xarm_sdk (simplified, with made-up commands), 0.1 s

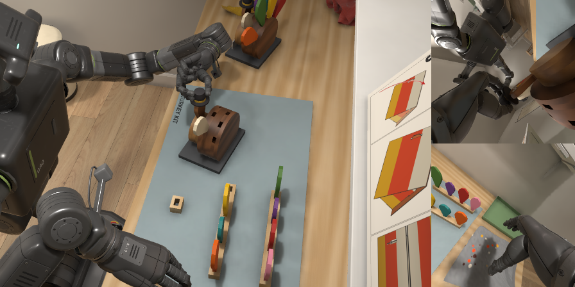R 464 -301 292, 0 0 -100, 100 0 0, 96, tips 15 -12 123, 21 106 124, 4 106 125, -13 107 122, -28 104 102. L 429 235 202, 44 -89 10, 89 44 7, 25, tips 18 -25 125, 22 -66 125, 5 -64 125, -10 -40 66, -21 -39 59. Base. Camera 634 -600 1073, -12 61 -78, 98 19 0
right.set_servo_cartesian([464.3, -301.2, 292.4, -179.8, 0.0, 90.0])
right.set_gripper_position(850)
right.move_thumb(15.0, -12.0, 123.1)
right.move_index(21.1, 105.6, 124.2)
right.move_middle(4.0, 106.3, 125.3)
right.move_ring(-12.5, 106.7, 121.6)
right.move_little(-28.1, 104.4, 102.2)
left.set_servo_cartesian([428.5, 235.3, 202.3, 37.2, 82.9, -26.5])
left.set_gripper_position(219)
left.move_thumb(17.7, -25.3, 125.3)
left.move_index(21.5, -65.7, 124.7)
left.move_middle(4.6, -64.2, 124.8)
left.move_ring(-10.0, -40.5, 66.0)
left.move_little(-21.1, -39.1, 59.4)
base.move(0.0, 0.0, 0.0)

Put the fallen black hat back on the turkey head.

right.set_servo_cartesian([464.6, -301.3, 292.2, -179.8, -0.1, 90.0])
left.set_servo_cartesian([429.2, 235.5, 200.2, 37.4, 82.9, -26.4])
left.set_gripper_position(89)
left.move_thumb(17.3, -32.9, 124.1)
left.move_index(21.3, -61.5, 123.7)
left.move_middle(4.4, -59.9, 123.2)
left.move_ring(-10.0, -40.5, 66.1)
left.move_little(-21.6, -39.1, 59.7)
base.move(0.2, 0.0, 0.0)
